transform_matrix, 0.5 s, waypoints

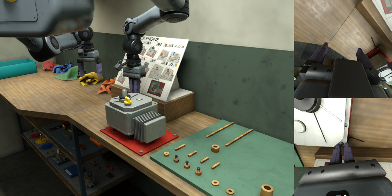R 514 -48 147, -1 0 -100, 26 97 0, 13. L 590 229 193, 0 0 -100, 0 -100 0, 94. Base. Camera -513 -499 521, 88 34 -34, 34 -94 -4
right matrix: -0.966 0.257 -0.009 0.514 0.257 0.966 0.003 -0.048 0.009 0.001 -1.000 0.147; gripper: 0.013
left matrix: 1.000 0.000 0.000 0.590 0.000 -1.000 0.000 0.229 0.000 0.000 -1.000 0.193; gripper: 0.094
base: 0.000 0.000 0.000

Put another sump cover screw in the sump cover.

right matrix: -0.975 0.224 -0.004 0.507 0.224 0.975 0.003 -0.054 0.004 0.002 -1.000 0.173
left matrix: 1.000 -0.001 0.000 0.590 -0.001 -1.000 0.000 0.229 0.000 0.000 -1.000 0.193
